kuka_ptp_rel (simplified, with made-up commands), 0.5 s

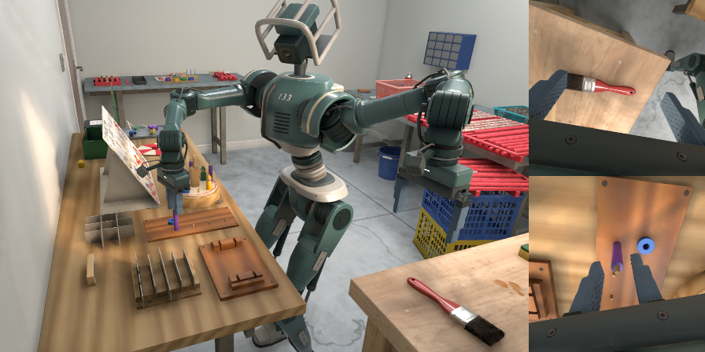R joints 89 0 -97 68 -88 83 -123, 491 59 85, 1 0 -100, 19 -98 1, 33. L joints 40 125 -47 81 -64 92 147, 197 670 285, 0 0 -100, 0 -100 0, 110. Torso joints 413. Base. Camera 776 1058 642, -47 -79 -40, -87 50 3

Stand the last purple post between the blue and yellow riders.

R: PTP_REL {A1 -1.50, A2 -0.58, A3 -0.90, A4 -1.29, A5 -0.59, A6 -0.89, A7 -0.56}
R: GRIP(0.0)
